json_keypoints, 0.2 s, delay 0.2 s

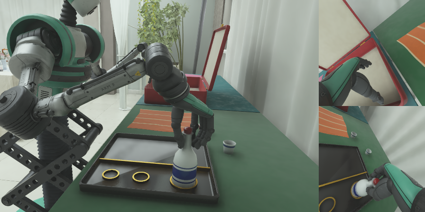R 518 -440 122, 0 -1 -100, 81 58 -1, 16, tips 15 29 124, 22 60 125, 4 60 124, -12 55 122, -28 58 109. L 440 372 126, 0 0 -100, -100 0 0, 96, tips 15 12 123, 21 -106 124, 4 -106 125, -13 -107 122, -28 -104 102. Base. Camera 450 -944 351, 0 96 -27, 100 1 4
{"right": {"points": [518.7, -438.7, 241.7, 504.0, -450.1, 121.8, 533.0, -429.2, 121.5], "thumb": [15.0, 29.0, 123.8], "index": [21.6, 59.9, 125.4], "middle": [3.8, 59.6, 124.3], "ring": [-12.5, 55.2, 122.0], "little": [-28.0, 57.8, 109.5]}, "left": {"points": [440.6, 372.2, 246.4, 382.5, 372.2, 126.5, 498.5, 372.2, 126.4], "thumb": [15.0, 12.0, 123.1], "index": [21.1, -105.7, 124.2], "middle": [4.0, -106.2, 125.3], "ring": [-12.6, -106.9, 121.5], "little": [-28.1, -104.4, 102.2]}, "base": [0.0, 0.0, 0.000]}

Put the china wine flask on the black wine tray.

{"right": {"points": [518.3, -438.5, 241.7, 501.8, -451.2, 121.8, 534.5, -427.7, 121.5], "thumb": [15.4, 26.5, 124.2], "index": [21.6, 62.7, 125.8], "middle": [3.7, 62.3, 124.8], "ring": [-12.5, 57.8, 122.0], "little": [-28.0, 60.4, 109.5]}, "left": {"points": [440.4, 372.4, 246.4, 382.4, 372.4, 126.4, 498.4, 372.4, 126.4]}}
